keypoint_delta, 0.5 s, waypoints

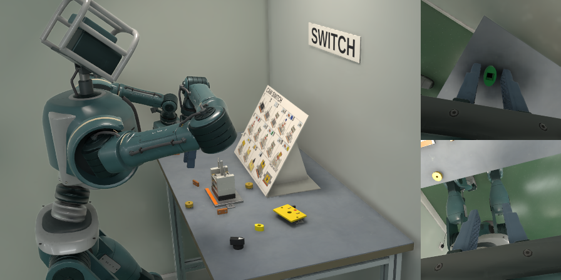R -98 563 1355, -16 99 -5, 25 -1 -97, 33. L -238 768 2038, -19 94 28, 83 0 56, 30. Base. Camera 1586, -2 35 94, 100 7 0

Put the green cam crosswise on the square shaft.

L500500500475500483525500517 B500500500
